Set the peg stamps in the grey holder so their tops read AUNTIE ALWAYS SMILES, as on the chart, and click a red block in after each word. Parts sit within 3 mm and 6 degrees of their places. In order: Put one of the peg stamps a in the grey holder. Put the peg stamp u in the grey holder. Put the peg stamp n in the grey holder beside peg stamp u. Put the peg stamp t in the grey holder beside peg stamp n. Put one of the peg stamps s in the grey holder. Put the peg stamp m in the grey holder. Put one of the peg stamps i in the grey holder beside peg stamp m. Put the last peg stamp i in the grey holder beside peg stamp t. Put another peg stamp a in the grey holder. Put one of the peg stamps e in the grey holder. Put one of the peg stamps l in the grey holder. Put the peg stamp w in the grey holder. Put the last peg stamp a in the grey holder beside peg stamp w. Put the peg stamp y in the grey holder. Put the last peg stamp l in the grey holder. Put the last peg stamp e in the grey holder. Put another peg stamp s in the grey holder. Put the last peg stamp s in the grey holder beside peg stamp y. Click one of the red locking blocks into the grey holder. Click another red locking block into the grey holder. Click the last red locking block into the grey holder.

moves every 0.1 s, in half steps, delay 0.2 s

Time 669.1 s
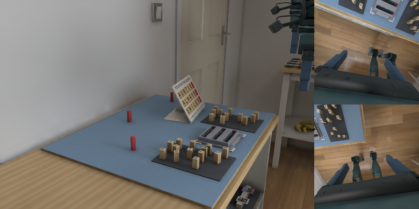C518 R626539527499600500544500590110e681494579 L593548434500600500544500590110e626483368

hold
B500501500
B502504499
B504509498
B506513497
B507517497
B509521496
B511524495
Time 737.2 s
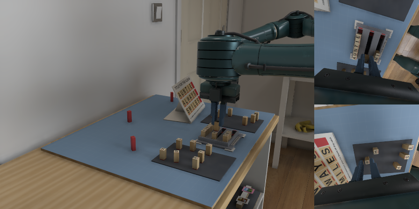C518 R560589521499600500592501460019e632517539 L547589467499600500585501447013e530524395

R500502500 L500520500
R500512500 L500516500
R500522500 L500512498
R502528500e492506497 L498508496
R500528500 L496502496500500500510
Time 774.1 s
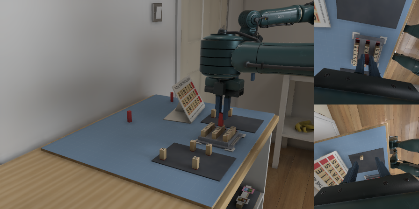C518 R582565525499600501585501448050e655506544 L555586475498600500581501441012e533524402

L521498506
hold
hold
hold
L498514500
L498526500
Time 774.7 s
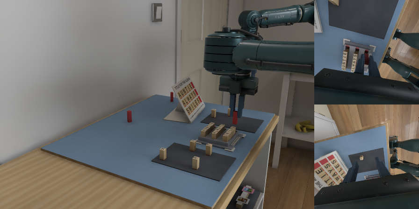C518 R582565525499600501585501448050e655506544 L564586477499600500585501447012e536523408

L500532500
L500528500
L500526500
L500522500
L500516500
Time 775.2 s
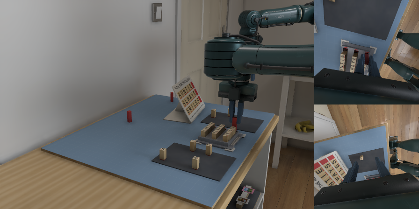C518 R582565525499600501585501448050e655506544 L564591477499600499585501447012e536526408

L500514500
L500510500
L500516500
L500522500
L500526500
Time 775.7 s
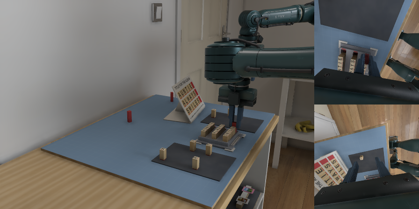C518 R582565525499600501585501448050e655506544 L564595477498600500585501447012e536528408

hold
hold
L498518500
L500510500
L500506500
L500502500
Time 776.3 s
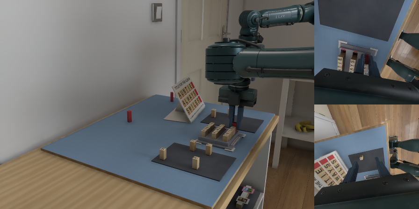C518 R582565525499600501585501448050e655506544 L564595477498600499585501447012e536528409

hold
hold
L500502500500500500510
L500504500500500500509
hold
hold
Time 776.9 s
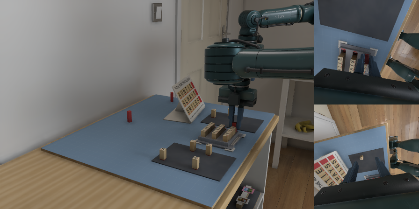C518 R582565525499600501585501448050e655506544 L564595477499600499585501447018e536529408

L500488500
L500468500
L498454500
L500450500
L500462500e498476498
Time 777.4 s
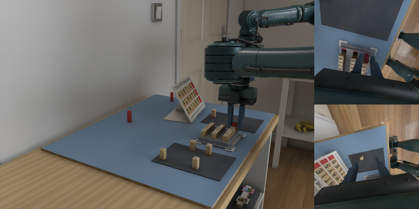C518 R582565525499600501585501448050e655506544 L564592477498600499585501447021e536527408

L500480500e500482502
hold
hold
hold
B500500503
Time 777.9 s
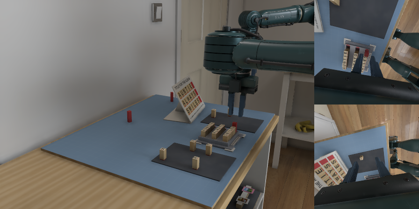C518 R582565525499600501585501448050e655506544 L563585477498600499585501447021e536523408

B501500511
B502501523
B503503535
B504504546
B505504555
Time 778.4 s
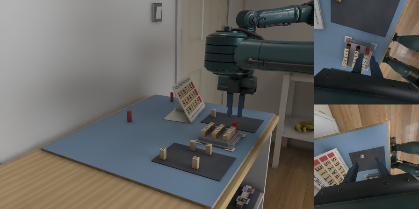C518 R578565523499600500587501450050e651506545 L561585475498600499586501449021e535522405

B505505564
B506506571
B506506575
B507506579
B507506579
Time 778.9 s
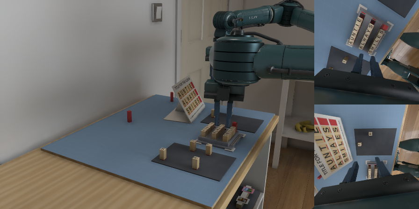C518 R553565506499600500595501470050e619506542 L547585455499600499595501469021e536523381

B507506579
B506506575
B505505570
B505505564
B505504555
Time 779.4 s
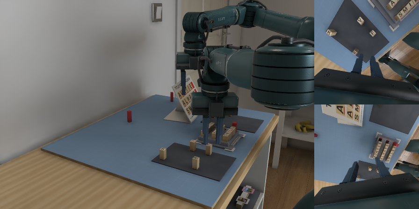C518 R526565474499600500600501498050e579506528 L534585424499600499600501497021e546523350

B504503546
B503502535
B502502523
B501501511
hold
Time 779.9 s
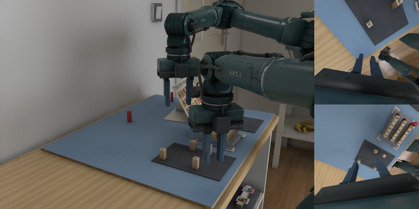C518 R513565450499600500598501517050e555506513 L532585402499600499599501516021e557523331

hold
hold
hold
R490504515500498500471
R478512534500494500500
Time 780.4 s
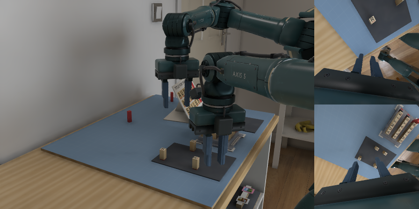C518 R512565447499600500598501519050e553506511 L532585400499600499598501518021e558523330

R461522562500486500500
R447530585500480500500
R435536602500478500500
R430538609500478500500
R428538613500478500500e505518509
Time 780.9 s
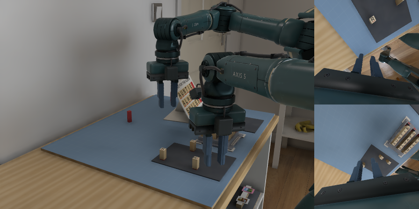C518 R505569460499600500596501528021e556510515 L532585400499600499598501518021e558523330

R428538613500476500500e496510498
R428538613502476502500
R426538611502476502500
R430534605500478502500
R438530594500480502500
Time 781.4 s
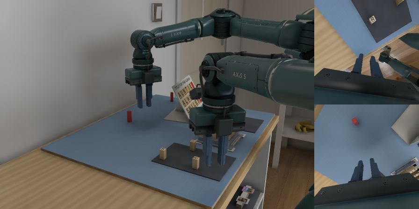C518 R487579489500600500588500547021e556515516 L532585400499600499598501518021e558523330

R452524571502484502500
R467514545502490500500
R482506520
R491502505502498502500
hold
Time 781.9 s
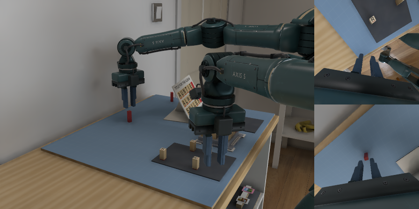C518 R473587512500600499580500561021e548522506 L532585400499600499598501518021e558523330

hold
R500512498500498500500
R500524498500494500500
R500536498
R500540500
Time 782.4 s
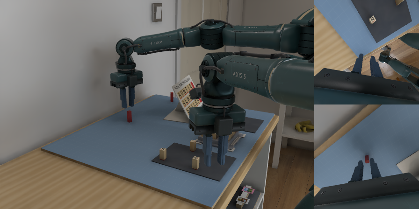C518 R472588512499600500579500562021e547523505 L532585400499600499598501518021e558523330

R500530500
R500514500500500500479
R500504500
hold
hold
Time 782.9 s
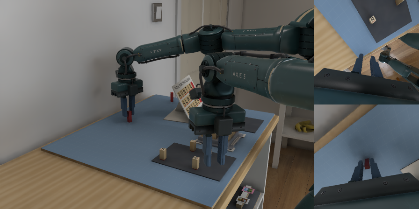C518 R472596512500600500577500564018e546527504 L532585400499600499598501518021e558523330

R502498498
R517488494500508500500
R535476490500518500500
R558462482498528500500
R577452476498534500500
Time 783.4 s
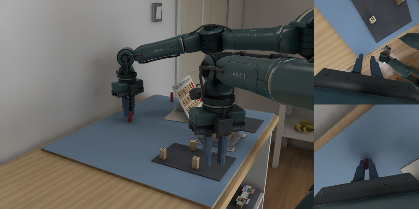C518 R474595511500600500579500562012e548525506 L531585400499600499598501518021e558523330

R590450471500540498500
R608458465500550498500
R625472459498560498500
R633486456498564498500
R633498456498564498500
